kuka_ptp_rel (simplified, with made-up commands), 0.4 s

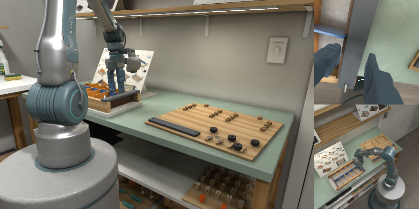R joints -8 9 121 -7 54 -151, 433 32 110, -4 -11 -99, -27 -96 11, 44. Torso joints 104. Base. Camera -437 -474 359, 89 34 -30, 35 -94 1

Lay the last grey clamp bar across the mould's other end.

PTP_REL {A1 12.27, A2 -3.91, A3 2.77, A4 1.73, A5 2.31, A6 15.67}
